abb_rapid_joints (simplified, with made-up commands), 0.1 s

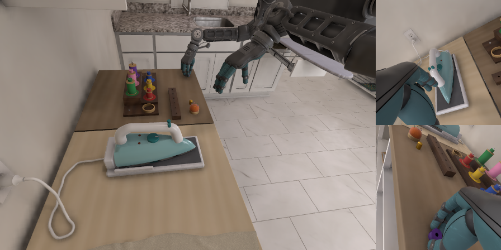R joints -33 23 32 105 68 -67 -65, 296 -465 15, 0 0 -100, 83 57 0, 16, tips 16 30 124, 24 61 125, 6 62 125, -10 40 66. L joints 78 39 -94 136 38 -93 97, 395 60 255, 0 0 -100, -100 0 0, 96, tips 15 12 123, 21 -106 124, 4 -106 125, -13 -107 122. Torso joints 551. Base. Camera 778 494 567, -34 -65 -68, -91 42 6
T_ROB_R: MoveAbsJ [-33.0,22.9,32.0,104.6,67.7,-66.8,-64.7], v10, fine, tool0;
T_ROB_R: g_MoveTo 16.5;
T_ROB_R: Set_thumb [15.5,30.2,124.3];
T_ROB_R: Set_index [23.8,61.4,125.5];
T_ROB_R: Set_middle [6.1,61.9,124.9];
T_ROB_R: Set_ring [-9.9,40.2,66.2];
T_ROB_L: MoveAbsJ [77.9,39.0,-94.0,135.8,38.2,-92.9,96.5], v10, fine, tool0;
T_ROB_L: g_MoveTo 96.0;
T_ROB_L: Set_thumb [15.0,12.0,123.1];
T_ROB_L: Set_index [21.0,-105.7,124.2];
T_ROB_L: Set_middle [4.0,-106.2,125.3];
T_ROB_L: Set_ring [-12.5,-106.9,121.6];
Set_torso [550.8];
Set_base [0.0,0.0,0.0];

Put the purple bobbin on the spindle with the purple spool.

T_ROB_R: MoveAbsJ [-33.0,22.9,32.0,104.7,67.7,-66.8,-64.7], v10, fine, tool0;
T_ROB_R: g_MoveTo 11.1;
T_ROB_R: Set_thumb [15.5,33.4,123.8];
T_ROB_R: Set_index [23.3,59.8,124.9];
T_ROB_R: Set_middle [6.2,60.6,124.4];
T_ROB_R: Set_ring [-9.9,40.2,65.5];
Set_base [0.0,-0.1,0.0];
